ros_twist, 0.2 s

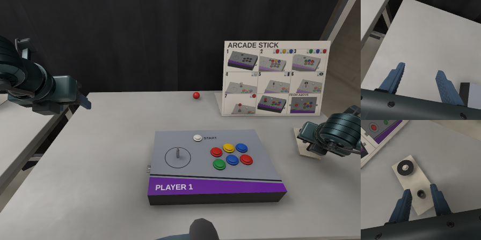R 523 -380 47, 54 -36 -76, -55 -84 0, 36. L 436 329 200, 59 15 -79, 24 -97 0, 60. Base. Camera 114 9 455, 76 9 -65, 11 -99 0

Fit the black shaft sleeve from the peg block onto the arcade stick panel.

right_twist: {linear: {x: 0.002, y: -0.001, z: -0.007}, angular: {x: 0.00, y: 0.00, z: 0.00}}
right_gripper: {position: 0.036}
left_twist: {linear: {x: 0.000, y: 0.000, z: 0.000}, angular: {x: 0.00, y: 0.00, z: 0.00}}
left_gripper: {position: 0.060}
cmd_vel: {linear: {x: 0.000, y: 0.000}, angular: {z: 0.00}}
